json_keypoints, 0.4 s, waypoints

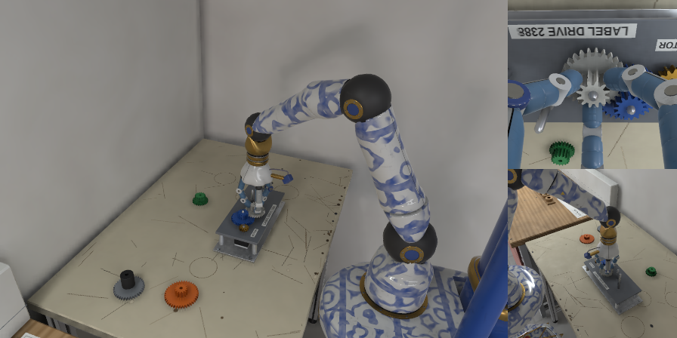R 440 -192 94, 1 -2 -100, 65 76 -1, 21, tips 0 -18 146, 18 9 146, -16 9 146. Base. Camera 293 730 785, 14 -84 -52, -98 -19 4
{"arm": {"points": [439.3, -190.4, 213.6, 426.5, -208.0, 93.8, 453.3, -176.5, 93.5], "thumb": [0.0, -18.0, 146.4], "index": [17.6, 8.8, 145.9], "middle": [-16.0, 9.1, 146.2]}, "base": [0.0, 0.0, 0.000]}

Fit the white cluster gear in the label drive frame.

{"arm": {"points": [439.5, -190.3, 224.9, 425.1, -210.1, 105.1, 455.2, -174.1, 104.7], "thumb": [0.0, -21.5, 146.4], "index": [19.9, 10.0, 146.1], "middle": [-18.7, 10.8, 146.6]}}
